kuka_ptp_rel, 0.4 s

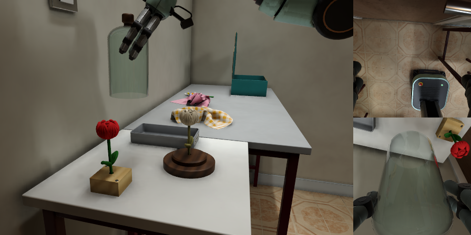R joints 21 19 96 30 -84 -105, 628 -302 1068, 52 18 -83, -32 95 1, 83, tips 0 -51 145, 12 49 147, -12 50 147. L joints 51 0 51 0 -102 90, 657 237 1043, 0 0 -100, 0 -100 0, 126, tips 0 75 145, 12 -74 147, -12 -74 147. Torso joints 874. Camera 394 243 1073, 22 -94 -27, -97 -23 2

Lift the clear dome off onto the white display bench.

R: PTP_REL {A1 0.84, A2 -3.94, A3 -16.51, A4 -1.69, A5 13.64, A6 -8.92}
R: GRIP(68.5)
L: PTP_REL {A1 -0.04, A2 0.01, A3 0.08, A4 0.01, A5 -0.03, A6 -0.01}
